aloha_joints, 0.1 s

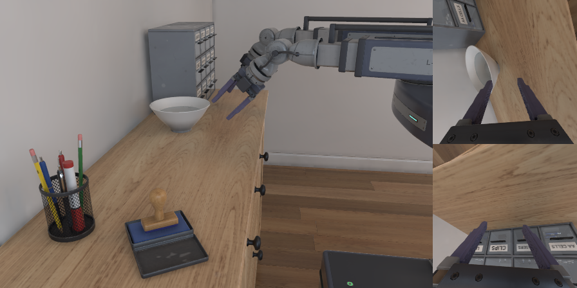R joints 21 61 47 0 -55 0, 651 -400 68, 53 -21 -82, 36 93 0, 80. L joints -17 18 38 0 -46 90, 644 -17 92, 66 -21 -72, -68 22 -69, 56. Torso joints 574. Camera 485 1051 398, 16 -92 -36, -99 -16 -1
[-0.305, 0.018, 0.038, -0.002, -0.802, 1.569, 0.70, 0.364, 0.061, 0.047, -0.004, -0.962, 0.006, 1.00, 0.574]

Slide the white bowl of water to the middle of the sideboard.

[-0.305, 0.020, 0.040, -0.001, -0.803, 1.568, 0.70, 0.364, 0.061, 0.047, -0.004, -0.962, 0.006, 1.00, 0.574]
